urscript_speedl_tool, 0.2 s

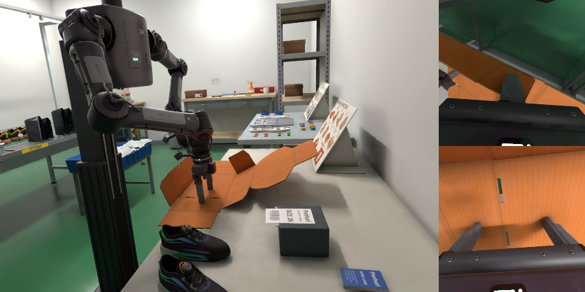R -76 409 980, 5 100 -1, 21 0 98, 110. L -147 364 1286, 34 80 -50, 19 46 87, 0. Base. Camera 1224, -2 23 97, 100 7 0

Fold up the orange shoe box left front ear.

speedl(in_tool([0.000, 0.000, 0.000, 0.00, 0.00, 0.00]), a=5) # right
rq_move(0) # right
speedl(in_tool([-0.125, 0.033, 0.074, 0.03, 0.34, -0.03]), a=5) # left
rq_move(254) # left
set_base([0.000, 0.000, 0.00])
